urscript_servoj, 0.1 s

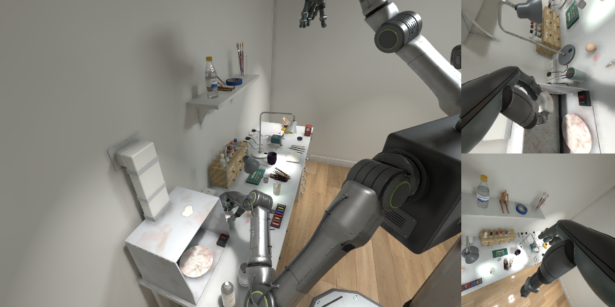R joints 129 10 26 15 -114 24, 682 24 1018, 0 0 -100, 100 0 0, 114, tips 18 -13 147, 25 124 148, 5 125 149, -15 125 145, -33 123 122. L joints -11 47 131 10 -72 6, 476 532 294, 19 52 -83, -97 20 -10, 37, tips 17 -27 148, 29 -82 149, 7 -82 149, -12 -49 74, -26 -47 67. Torso joints 916. Camera -192 737 1053, 80 -28 -53, -36 -93 -6
servoj([2.2505, 0.1722, 0.4499, 0.2601, -1.9873, 0.4232]) # right
rq_move(0) # right
set_thumb([0.018, -0.013, 0.147]) # right
set_index([0.025, 0.124, 0.148]) # right
set_middle([0.005, 0.125, 0.149]) # right
set_ring([-0.015, 0.125, 0.145]) # right
set_little([-0.033, 0.123, 0.122]) # right
servoj([-0.1842, 0.8207, 2.2927, 0.1761, -1.2575, 0.1053]) # left
rq_move(172) # left
set_thumb([0.017, -0.027, 0.148]) # left
set_index([0.029, -0.082, 0.149]) # left
set_middle([0.007, -0.082, 0.149]) # left
set_ring([-0.012, -0.049, 0.074]) # left
set_little([-0.026, -0.047, 0.067]) # left
set_torso([0.916])

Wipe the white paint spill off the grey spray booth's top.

servoj([2.2510, 0.1727, 0.4480, 0.2603, -1.9869, 0.4225]) # right
servoj([-0.1247, 1.0659, 2.2738, 0.3368, -1.2510, 0.2305]) # left
rq_move(205) # left
set_thumb([0.018, -0.030, 0.148]) # left
set_index([0.028, -0.079, 0.149]) # left
set_middle([0.007, -0.081, 0.149]) # left
set_ring([-0.012, -0.048, 0.075]) # left
set_little([-0.025, -0.047, 0.068]) # left
